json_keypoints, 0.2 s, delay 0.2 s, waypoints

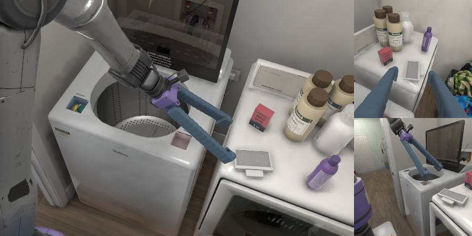R 523 -440 134, 13 -72 -69, -99 -17 0, 111. Camera -91 -329 985, 61 5 -79, 20 -98 9
{"arm": {"points": [507.8, -353.5, 216.3, 587.4, -428.3, 134.2, 458.8, -450.8, 133.8]}}

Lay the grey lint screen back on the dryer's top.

{"done": true}
